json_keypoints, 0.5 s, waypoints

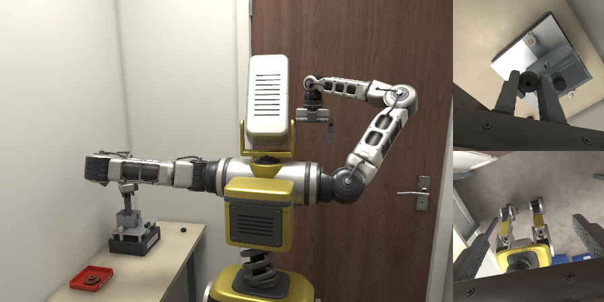R 322 -114 466, 0 0 -100, 0 -100 0, 110. L 189 594 189, 0 1 -100, 75 66 1, 25. Base. Camera -868 -159 707, 93 29 -23, 29 -96 -2
{"right": {"points": [322.1, -113.8, 585.8, 322.0, -48.5, 465.9, 321.9, -178.5, 465.6]}, "left": {"points": [188.8, 592.8, 308.7, 205.9, 608.4, 188.9, 172.4, 578.8, 188.6]}, "base": [0.0, 0.0, 0.000]}

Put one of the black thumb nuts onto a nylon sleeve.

{"right": {"points": [322.1, -113.7, 585.4, 322.0, -48.5, 465.5, 321.9, -178.5, 465.3]}, "left": {"points": [161.0, 617.2, 289.1, 166.9, 626.6, 169.1, 154.6, 610.3, 169.0]}}
